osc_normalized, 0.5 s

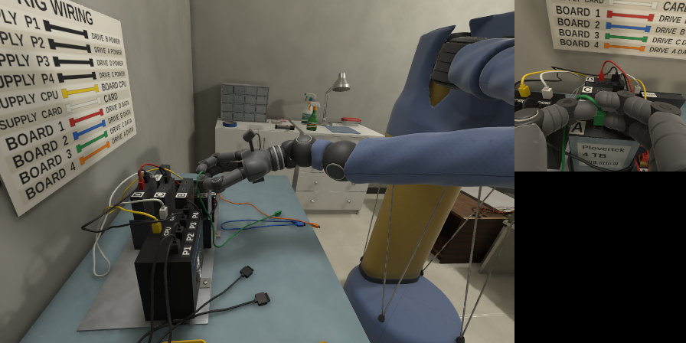R 282 -992 984, 5 -96 -28, -100 -5 1, 1, tips 0 -15 157, 15 3 158, -15 14 160. Base. Camera 787 -902 1231, -91 9 -41, 7 100 7

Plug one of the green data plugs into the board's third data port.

[0.003, 0.005, -0.031, 0.003, 0.021, 0.000, 1.00, 0.000, 0.007, -0.004, 0.000, -0.010, -0.005, 0.000, -0.008, -0.005, 0.000, 0.000, 0.000]
